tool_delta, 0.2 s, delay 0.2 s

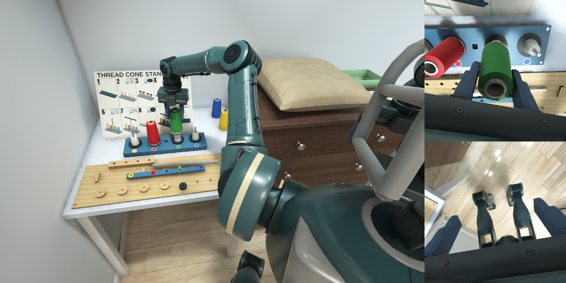R 446 353 400, 0 100 0, 87 0 -50, 110. L -133 499 715, 0 100 0, 100 0 -8, 45. Base. Camera 1417, 3 66 75, 100 -4 0

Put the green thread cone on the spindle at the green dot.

R500500500 L500500547500501500492 B500500500
